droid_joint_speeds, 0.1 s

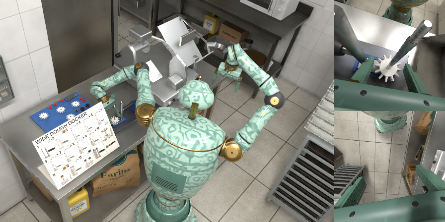R joints 158 22 -92 87 -91 142 -161, 338 -85 459, 0 0 -100, 0 100 0, 110. L joints 116 26 108 109 -94 -108 -11, 165 481 68, -16 -65 -74, -97 23 1, 63. Torso joints 267. Base. Camera -979 -215 1498, 67 22 -71, 40 -91 11

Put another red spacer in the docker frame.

[0.00, 0.00, 0.00, 0.00, 0.00, 0.00, 0.00, 0.00, 0.04, 0.05, -0.03, -0.12, -0.02, -0.07, 0.09, 0.43, 0.000, 0.000, 0.000, 0.00]
